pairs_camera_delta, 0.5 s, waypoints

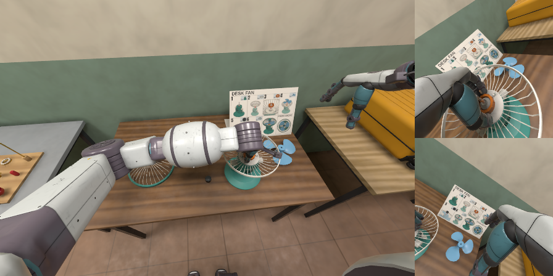R 463 -101 531, 0 64 77, -7 -77 64, 119, tips 21 -14 152, 30 130 154, 6 130 155. L 190 69 677, 2 65 76, -40 70 -59, 56, tips 21 -20 153, 34 -96 154, 9 -96 155. Camera 759, 0 -64 -77

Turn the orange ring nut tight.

R: position x=+1 y=+0 z=+0 index index_x=+0 index_y=+0 index_z=+0 | L: position x=+2 y=+0 z=-1 rotation rx=+0.9 ry=-27.9 rz=-32.6 grip=+1 thumb thumb_x=+0 thumb_y=+0 thumb_z=+0 index index_x=+0 index_y=-1 index_z=+0 middle middle_x=+0 middle_y=+1 middle_z=+0
